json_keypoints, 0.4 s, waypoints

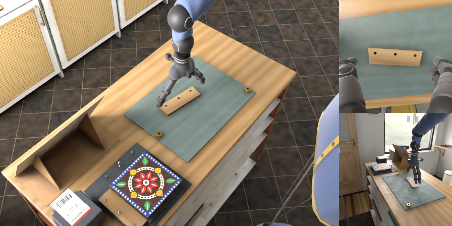R 646 -333 73, 0 -1 -100, -55 -84 1, 152, tips 0 -106 168, 15 104 169, -15 105 169. Base. Camera 396 609 1189, 18 -58 -79, -95 -31 1
{"arm": {"points": [646.4, -331.6, 193.1, 693.6, -260.8, 72.3, 599.4, -405.1, 73.8], "thumb": [0.0, -106.2, 168.0], "index": [15.2, 104.3, 169.1], "middle": [-15.2, 104.5, 169.4]}, "base": [0.0, 0.0, 0.000]}

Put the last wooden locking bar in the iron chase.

{"arm": {"points": [646.3, -331.6, 183.2, 693.4, -260.9, 62.4, 599.2, -405.1, 64.0], "thumb": [0.0, -106.4, 167.9], "index": [15.2, 104.6, 169.3], "middle": [-15.2, 104.7, 169.8]}}
